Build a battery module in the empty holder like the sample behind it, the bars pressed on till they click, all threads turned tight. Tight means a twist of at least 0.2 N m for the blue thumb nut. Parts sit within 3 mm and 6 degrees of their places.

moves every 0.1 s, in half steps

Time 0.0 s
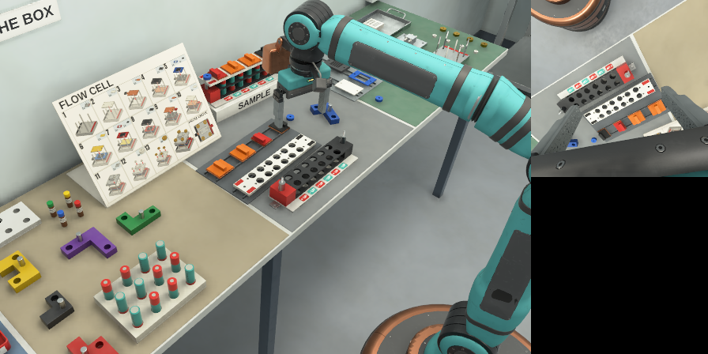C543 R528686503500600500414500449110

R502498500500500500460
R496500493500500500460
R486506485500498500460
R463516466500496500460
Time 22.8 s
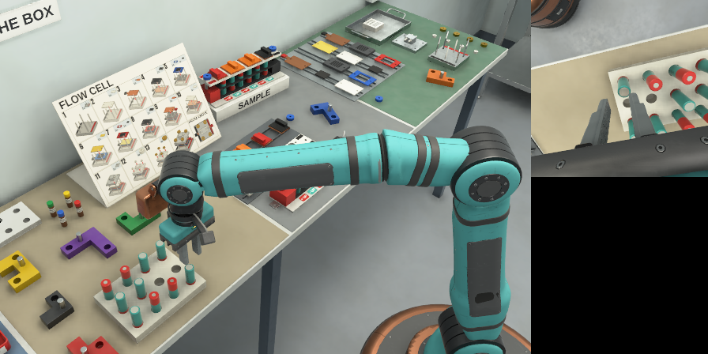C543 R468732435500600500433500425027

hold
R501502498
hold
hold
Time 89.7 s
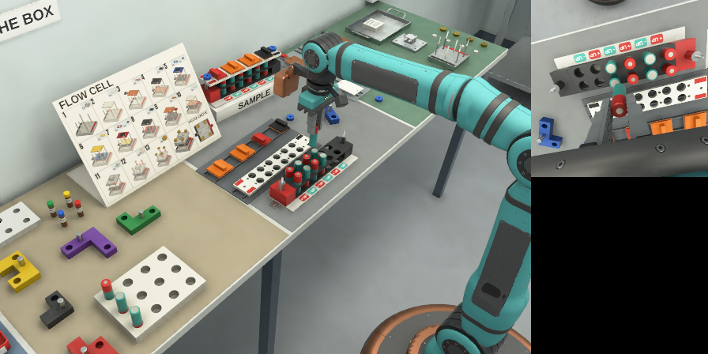C543 R544721539500600499433499425020

R562564559
R533564533
R514552513
R505530505
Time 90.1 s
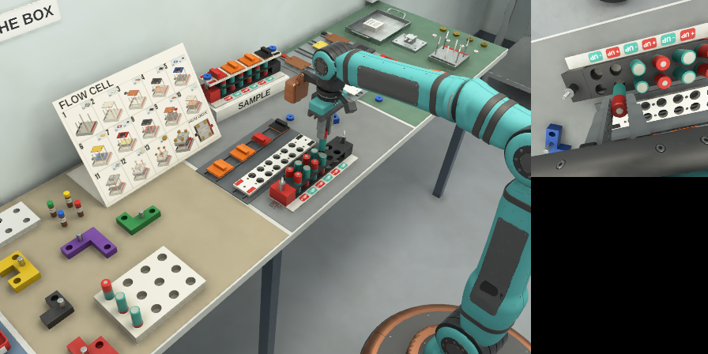C543 R550731545500600500433500425020

hold
hold
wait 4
R499498496
hold
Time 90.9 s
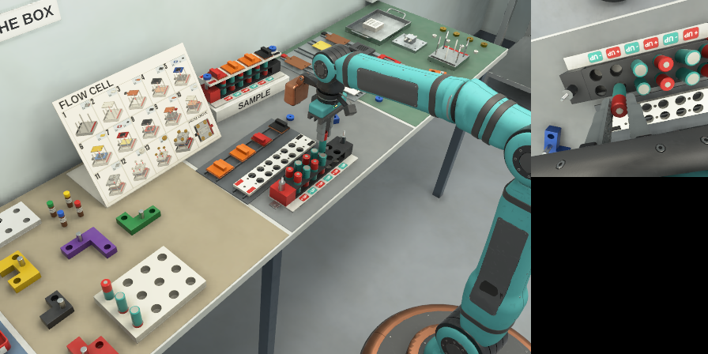C543 R550733545500600500433500425020

hold
hold
hold
R502502500
R502506500
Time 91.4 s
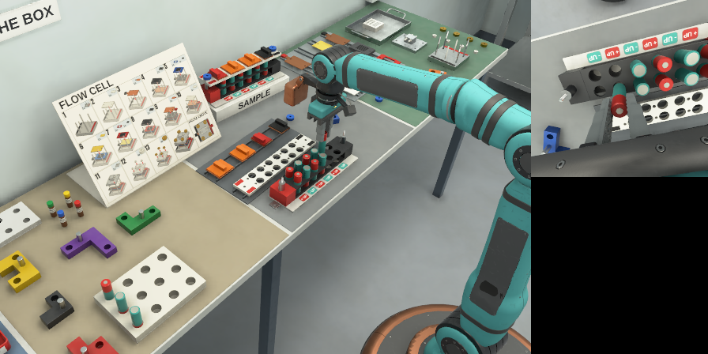C543 R549733545500600500433500425020

R502510500
R501514498
R501530498
R501544498
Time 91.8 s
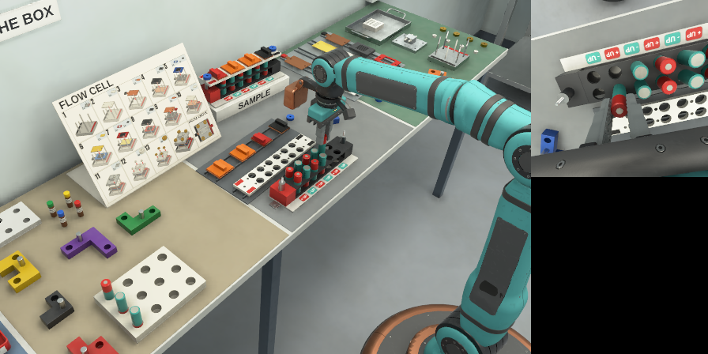C543 R549736545500600500433500425020

R502550500
R502542500
R502526500
R501512498
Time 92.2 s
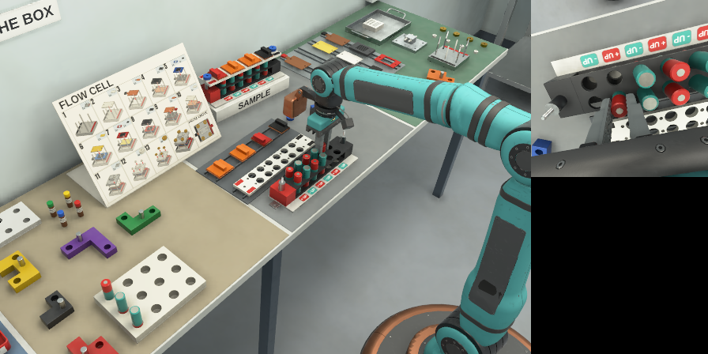C543 R550743545500600500433500425020

hold
hold
hold
R502498500500500500510
R502498500500500500507
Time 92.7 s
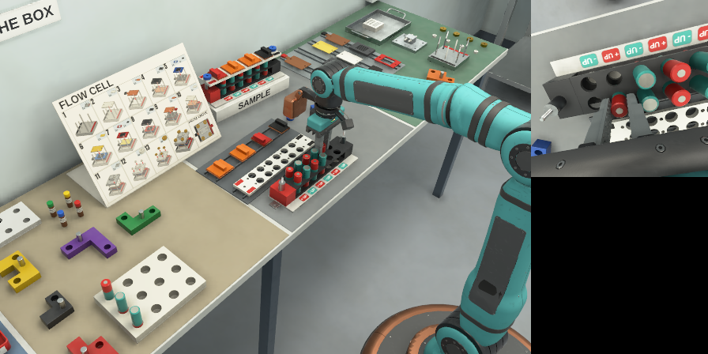C543 R549744545500600500433500425021

hold
hold
R501484498
R501460498
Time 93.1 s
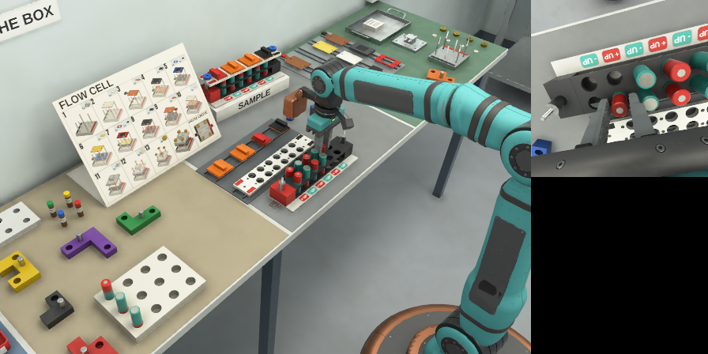C543 R550743545500600500433500425027

R491432488
R470412468
R445416444
R420436419
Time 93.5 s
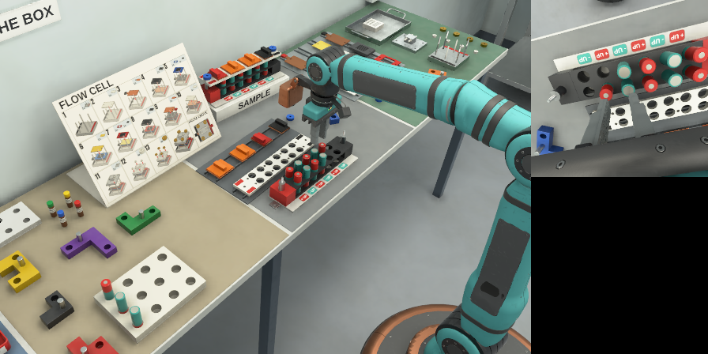C543 R544730539500600500433500426027

R404462404
R396482396
R393492392
R393496390
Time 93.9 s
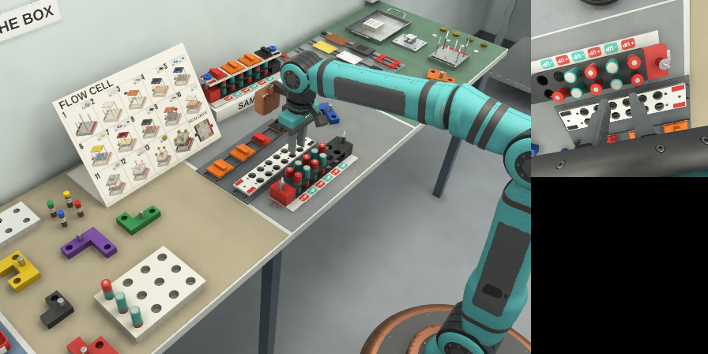C543 R527727523501600500433501425027

R393498390
R393498390
R391498391
R391498391
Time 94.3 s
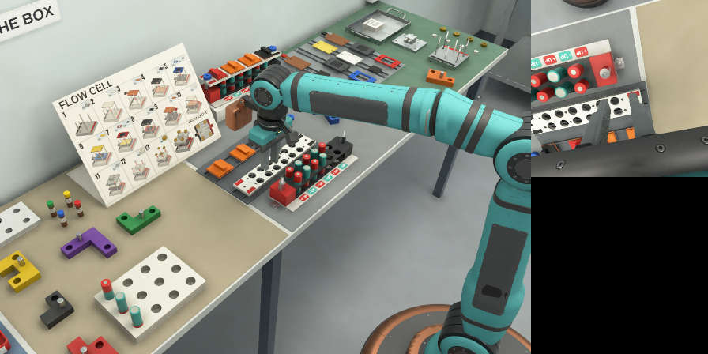C543 R509727506501600501433501425027

R391500393
R393498392
R393500392
R393498390
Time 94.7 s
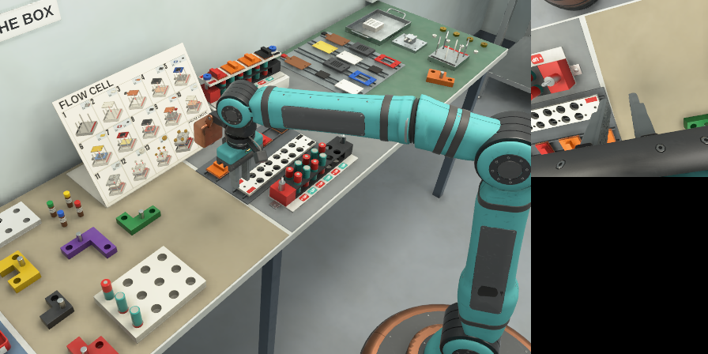C543 R491727489501600501433501425027

R393500390
R393498390
R393498392
R393498392
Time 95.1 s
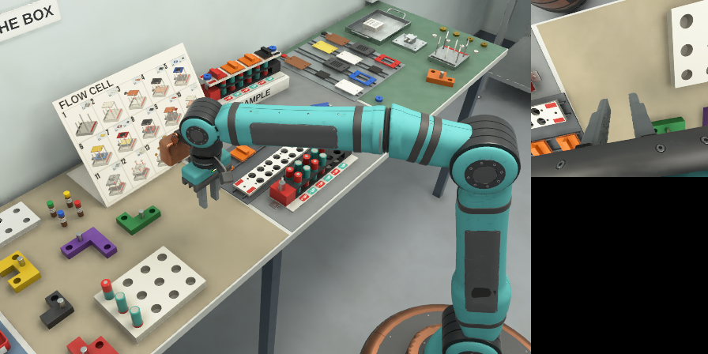C543 R473727471501600501433501425027

R393498392
R393498392
R395498392
R395498392
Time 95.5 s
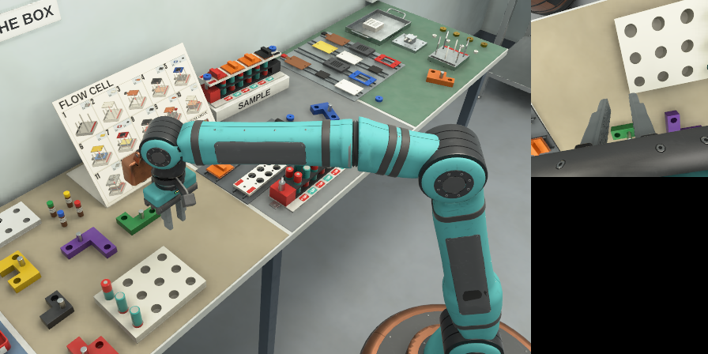C543 R458727456501600500433501425027

R393498392
R393498392
R393500392
R395506392
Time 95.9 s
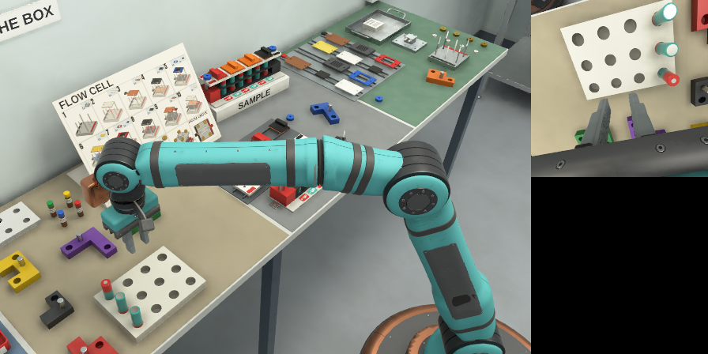C543 R437727437501600500433501425027

R404516402
R420528417
R444532440
R469528464
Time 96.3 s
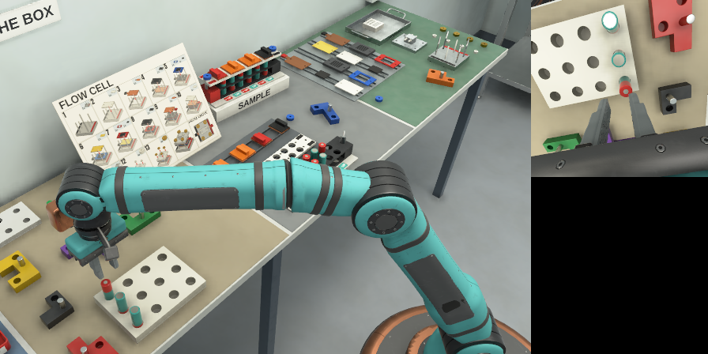C543 R424732424501600500433501425027

R488518484
hold
hold
R502498500
hold
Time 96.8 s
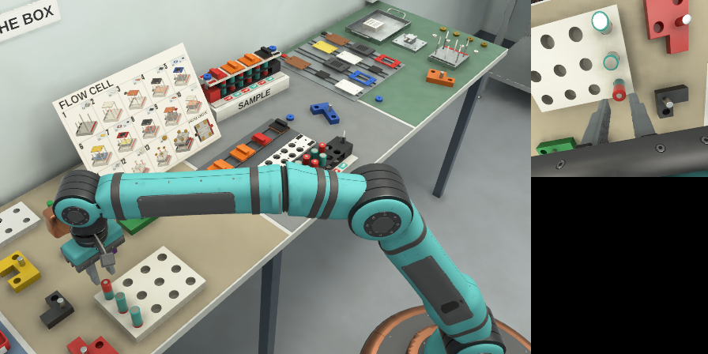C543 R423734423500600500433500425027

hold
hold
hold
R504496501
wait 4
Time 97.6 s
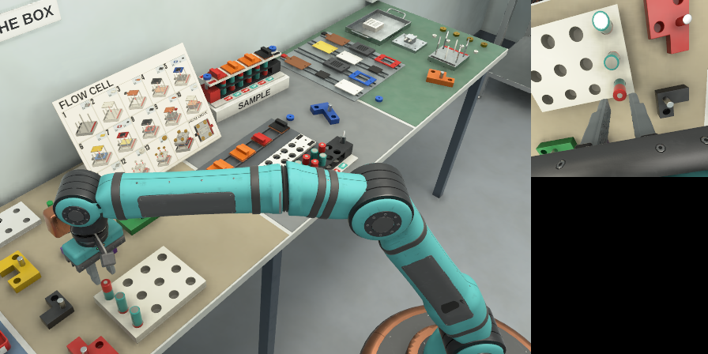C543 R423734423500600500433500425027

R502518500
R502540500
R502556500
R504554499
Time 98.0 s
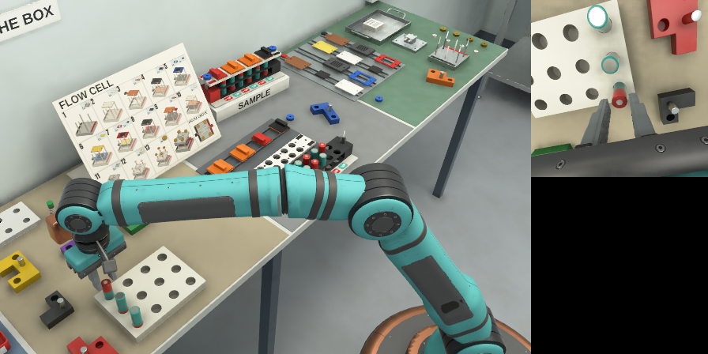C543 R423740423500600500433500425027

R504536499
hold
hold
hold
hold
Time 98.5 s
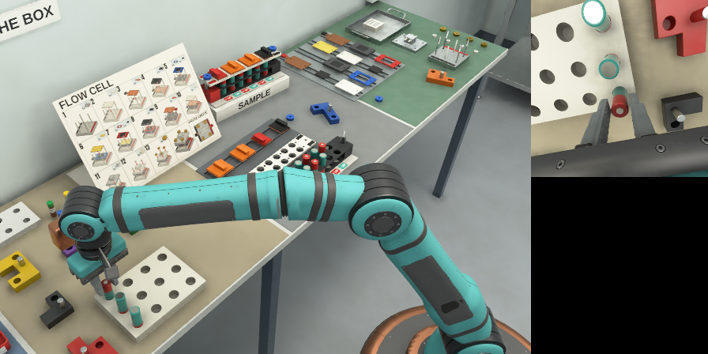C543 R423744423500600500433500425027

R502496500500500500486
hold
hold
hold
R502484500500500502492
